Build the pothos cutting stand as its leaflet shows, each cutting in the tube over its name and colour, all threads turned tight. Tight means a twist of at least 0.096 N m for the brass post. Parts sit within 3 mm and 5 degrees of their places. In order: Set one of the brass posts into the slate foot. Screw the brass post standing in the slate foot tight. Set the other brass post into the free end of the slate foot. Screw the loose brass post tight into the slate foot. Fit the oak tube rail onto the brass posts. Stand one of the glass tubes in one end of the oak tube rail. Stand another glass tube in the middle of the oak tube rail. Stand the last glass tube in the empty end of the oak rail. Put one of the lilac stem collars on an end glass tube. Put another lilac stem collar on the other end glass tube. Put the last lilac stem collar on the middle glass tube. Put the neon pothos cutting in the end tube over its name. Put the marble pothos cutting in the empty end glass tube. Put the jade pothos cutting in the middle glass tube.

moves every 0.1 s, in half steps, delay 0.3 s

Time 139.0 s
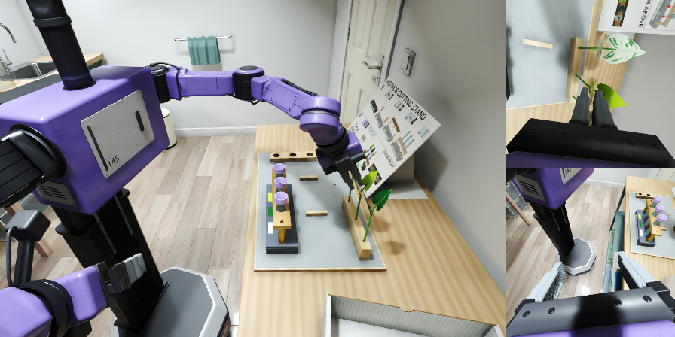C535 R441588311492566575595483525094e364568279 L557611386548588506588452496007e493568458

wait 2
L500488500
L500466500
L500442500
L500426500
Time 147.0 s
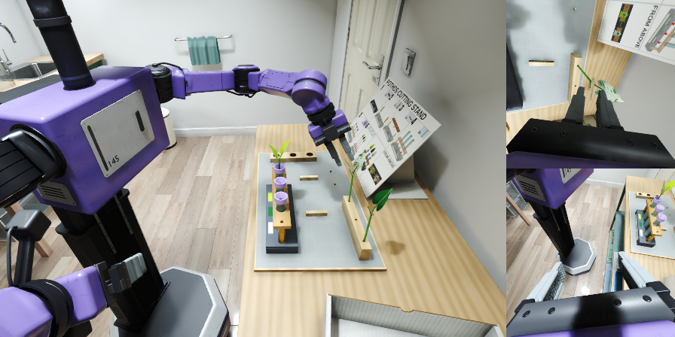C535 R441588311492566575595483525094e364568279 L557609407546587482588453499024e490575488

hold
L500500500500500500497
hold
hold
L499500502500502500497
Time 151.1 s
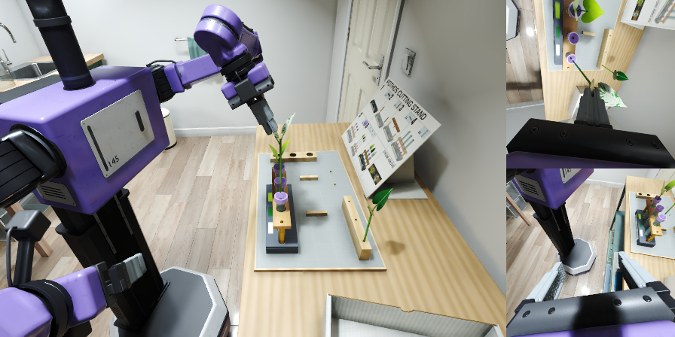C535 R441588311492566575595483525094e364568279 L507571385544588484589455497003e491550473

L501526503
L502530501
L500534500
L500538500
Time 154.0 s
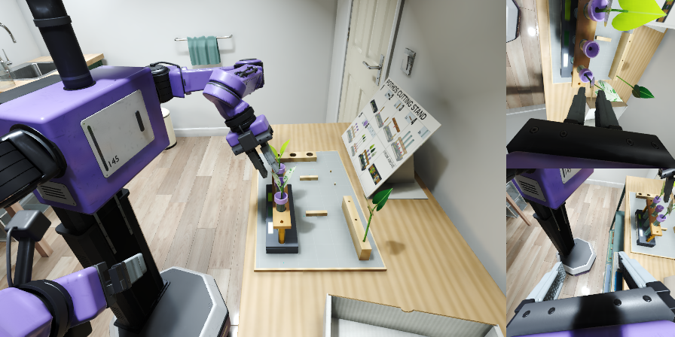C535 R441588311492566575595483525094e364568279 L504597387543589483590456497021e493566477

L602470469
L610478463
L612484464
L613494462
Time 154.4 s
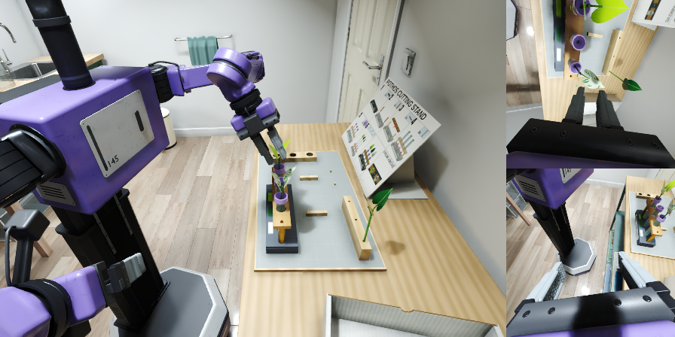C535 R441588311492566575595483525094e364568279 L514589383543589483590456497024e493561474

L612504464499498497500
L608524465
L598548467
L580562475500500496500
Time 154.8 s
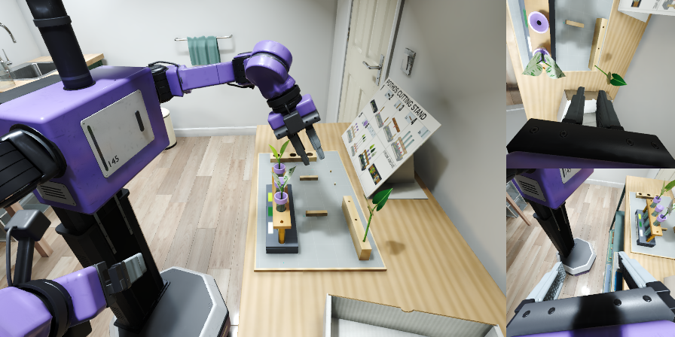C535 R441588311492566575595483525094e364568279 L531587377543589484590456497024e493560467

L558560481
L535544489
hold
hold
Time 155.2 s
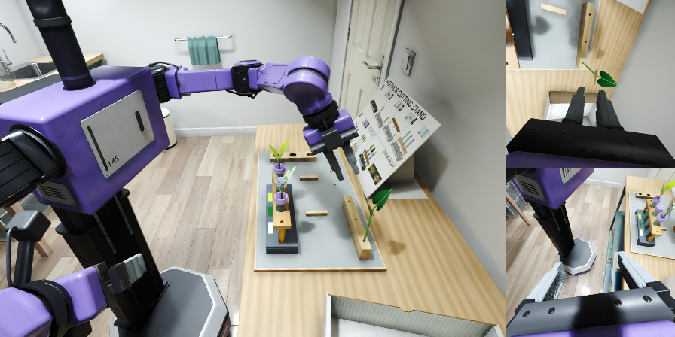C535 R441588311492566575595483525094e364568279 L548595372544589484590456497024e493563457

hold
L511514500499498502500
L520528498497498503500
L528542494497498503500
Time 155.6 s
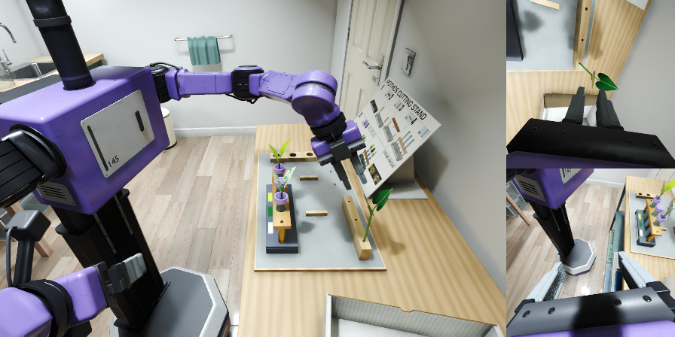C535 R441588311492566575595483525094e364568279 L551599371545588484589454497024e493566455

L531546493497498503500
L526542494
L520538493
L515530495
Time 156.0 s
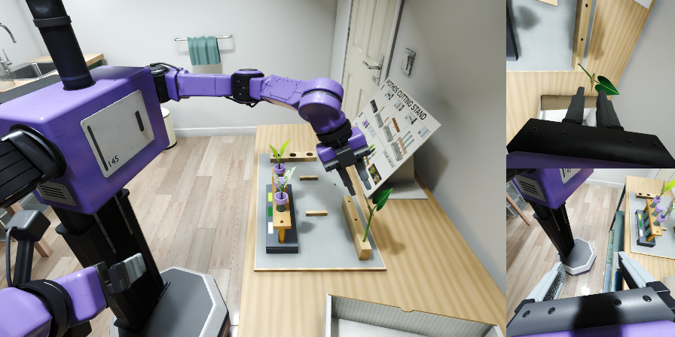C535 R441588311492566575595483525094e364568279 L554604370543589483590456499024e492569453

L510522496
L505512498
hold
hold
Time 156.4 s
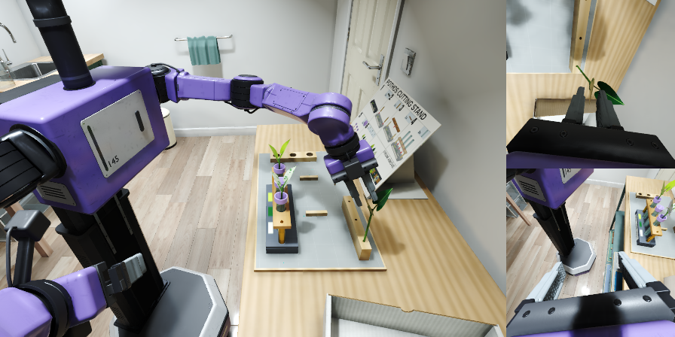C535 R441588311492566575595483525094e364568279 L558611369543589483590457500024e491572449

L500500500500500500497
hold
hold
L500500500500500500497
hold
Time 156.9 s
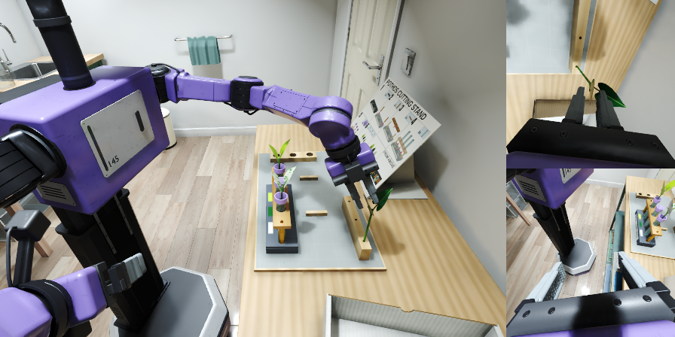C535 R441588311492566575595483525094e364568279 L559611369543589483590457500024e491572449

L499500502500500500497
hold
L500500500500500500497
hold
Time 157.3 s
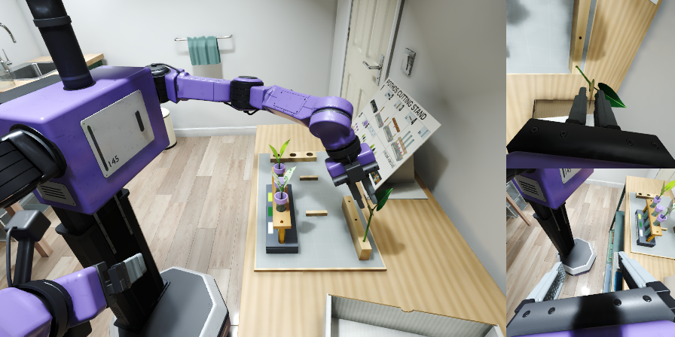C535 R441588311492566575595483525094e364568279 L559611369543589483590457500014e491572449

L500498500500500500497
hold
L499498502500500500497
L500500500
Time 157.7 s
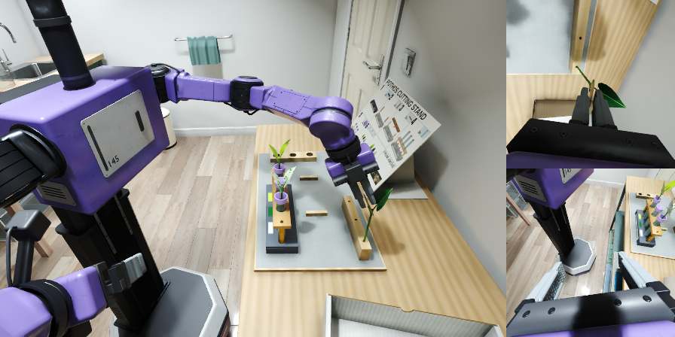C535 R441588311492566575595483525094e364568279 L559612369543589483590457500007e491572449

hold
L500498500
L500478500
L500454500
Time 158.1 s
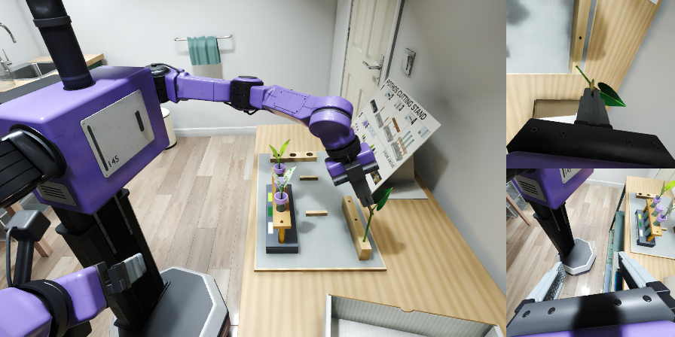C535 R441588311492566575595483525094e364568279 L559611369543589483590457500003e491572449

L499432502
L495422502
L482418512
L465416522
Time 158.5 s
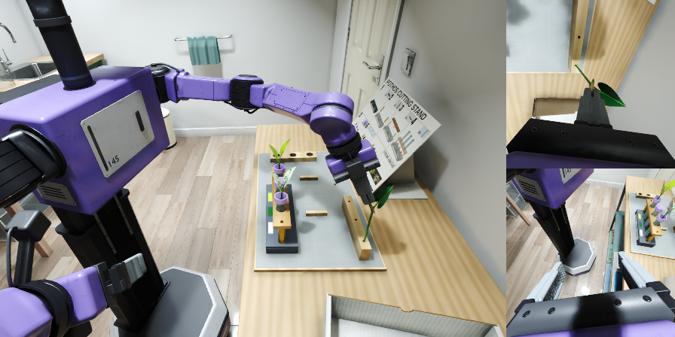C535 R441588311492566575595483525094e364568279 L559607369543589483590457500003e491569448

L443416537
L429418546501500498500
L420422551503502499500
L417426554
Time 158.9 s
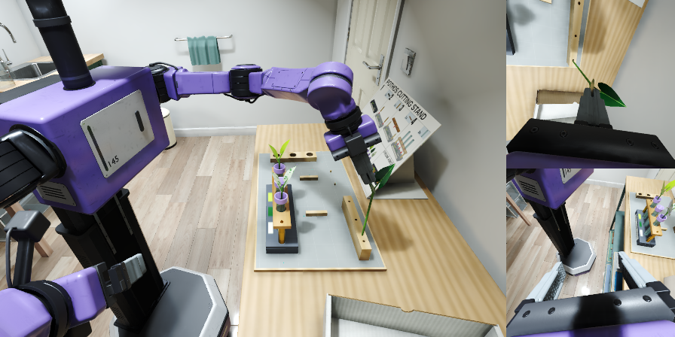C535 R441588311492566575595483525094e364568279 L556594370543589483590457500003e492563451

L412434557
L406446559e494474567
L400464563502500501500e492486570
L397480566
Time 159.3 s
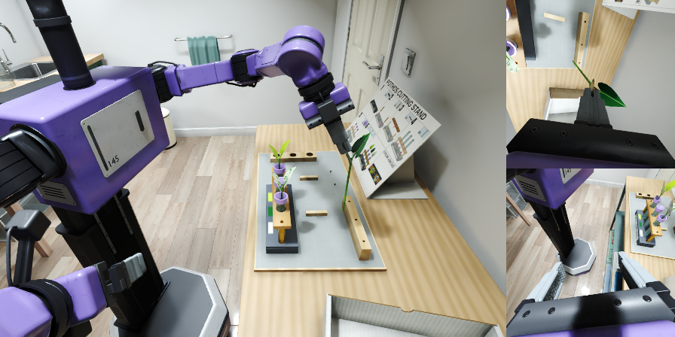C535 R441588311492566575595483525094e364568279 L543579379544588483589455499003e493556464

L396490567502502501500
L398498564
L412500555504502502500
L433502542
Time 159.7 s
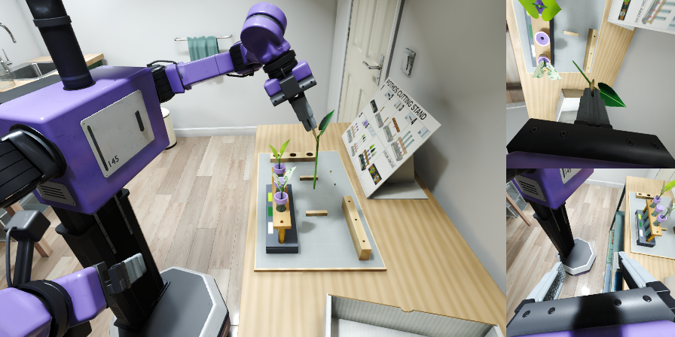C535 R441588311492566575595483525094e364568279 L526572390544588483589455498003e492553477

L461502525
hold
hold
L500500500
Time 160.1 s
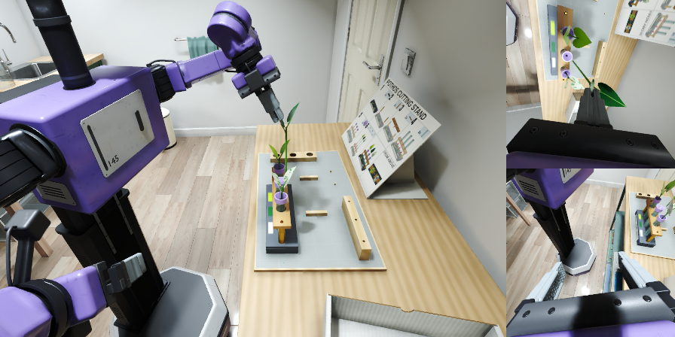C535 R441588311492566575595483525094e364568279 L510571400544588484589455497003e489553487

hold
hold
L498508499
L498516499
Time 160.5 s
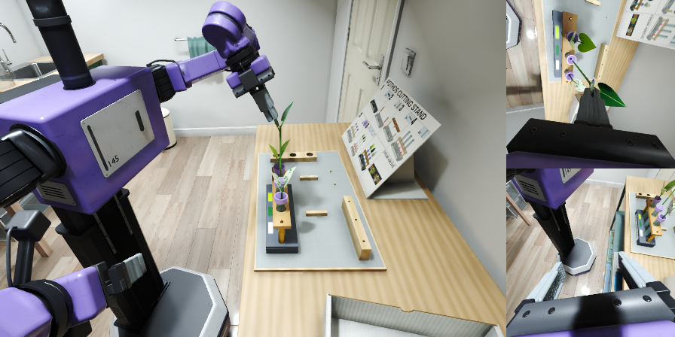C535 R441588311492566575595483525094e364568279 L508571401544589484589455497003e489552488

L500526500
L500530500498500499500
L500534500
L499538502
L499550502
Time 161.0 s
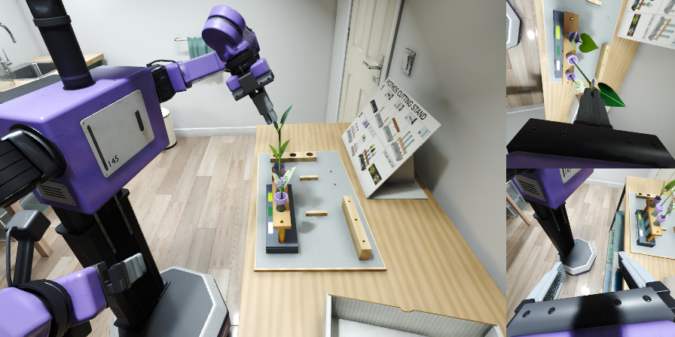C535 R441588311492566575595483525094e364568279 L508574401544589484589455497003e489555489

L500564500
L500578500
L499586502
L499582502499500497500
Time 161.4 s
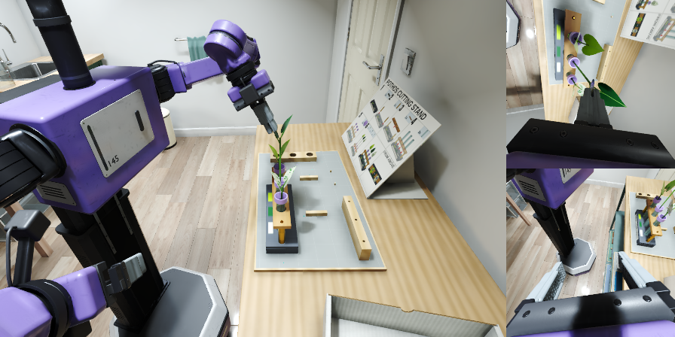C535 R441588311492566575595483525094e364568279 L508580401544588484589455497003e489558490

L497574503
L497554503
L497540503498500499500
L500524500
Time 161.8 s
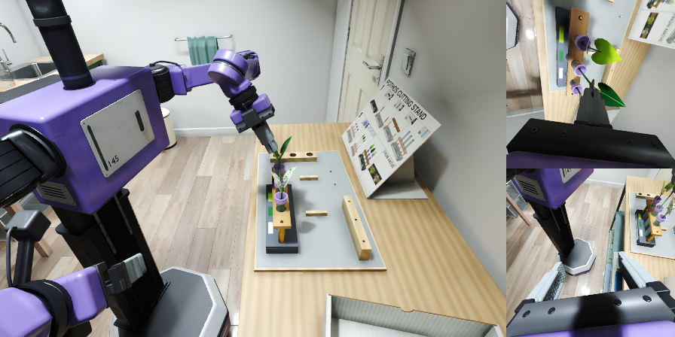C535 R441588311492566575595483525094e364568279 L508597401545588484589454497003e489567492

L500514500
L500506500
hold
hold
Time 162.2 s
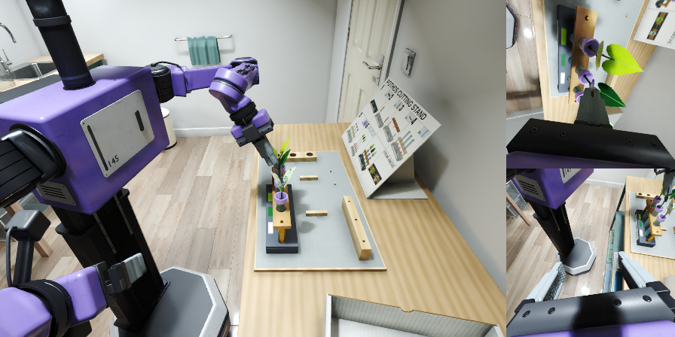C535 R441588311492566575595483525094e364568279 L507604401545588483589454498003e488570493

hold
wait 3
L502500501500500500518
hold
hold
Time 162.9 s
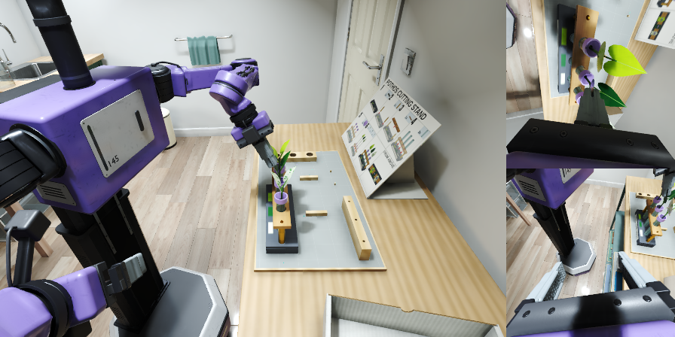C535 R441588311492566575595483525094e364568279 L507604401545588483589454497003e488571493

hold
L495488502
L485470505
L475450509
L468438510
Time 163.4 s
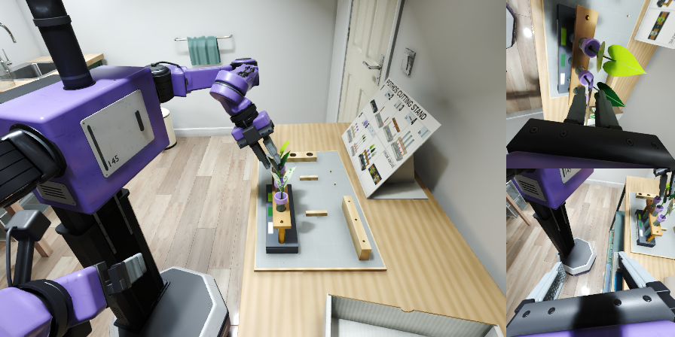C535 R441588311492566575595483525094e364568279 L507604402545588483589454497021e488571494

L466426514
L467414517
L470404520500500500530
L471396523
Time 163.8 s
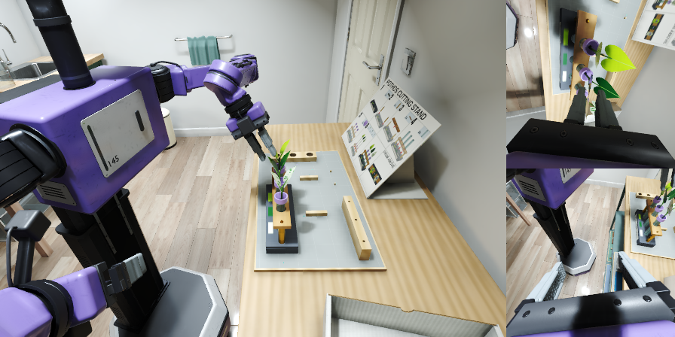C535 R441588311492566575595483525094e364568279 L504597403545587483589454497021e488567494

L474400522
L478416517
L485444511
L491472505
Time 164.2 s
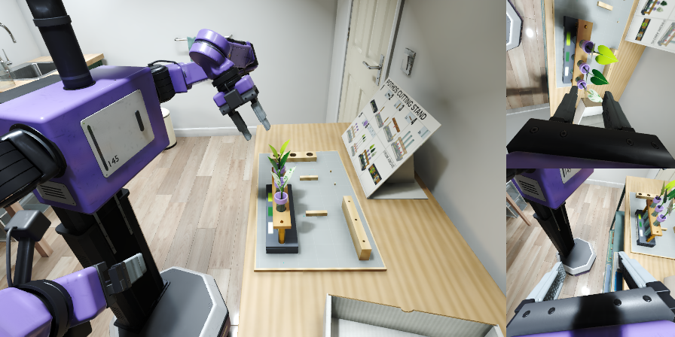C535 R441588311491566575595483525094e364568279 L498578407546587482588453497051e487555495

L499490502
hold
hold
hold
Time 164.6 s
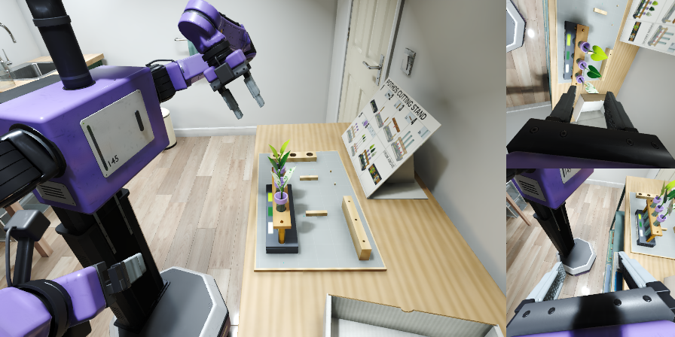C535 R441588311492566575595483525094e364568279 L495569409545587482588454497051e486551495

hold
hold
hold
hold
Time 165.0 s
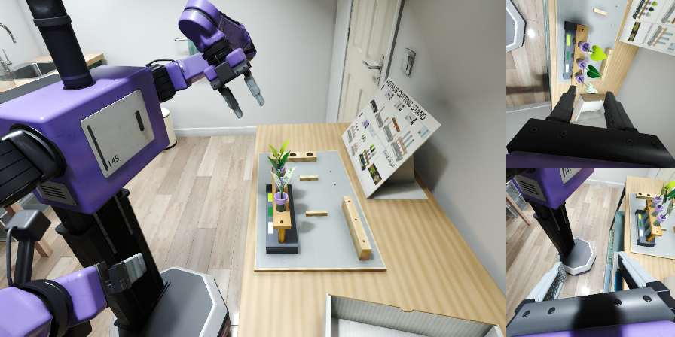C535 R441588311492566575595483525094e364568279 L495569409545587483589454497051e486551495

hold
hold
hold
hold
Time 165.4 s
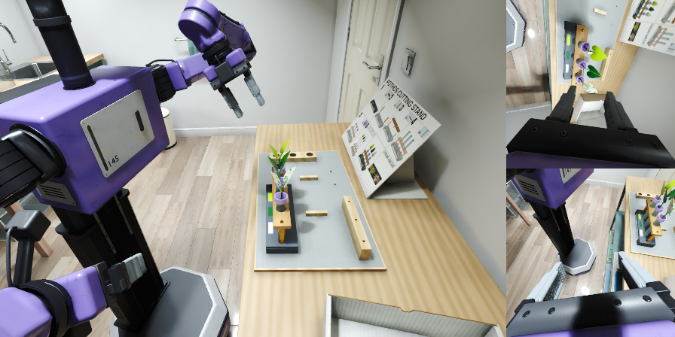C535 R441588311492566575595483525094e364568279 L495569409545587483589454497051e486551495

hold
hold
hold
hold
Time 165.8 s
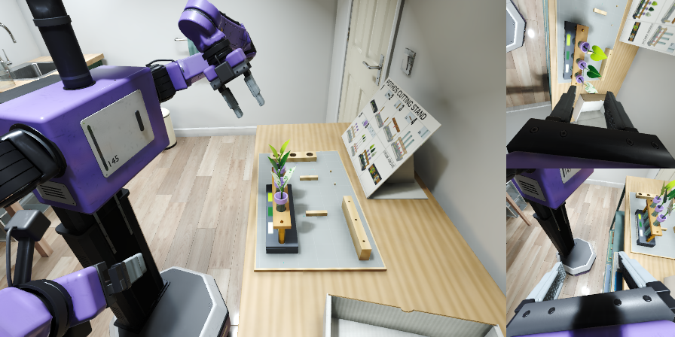C535 R441588311492566575595483525094e364568279 L495569409545587483589454497051e486551495

done
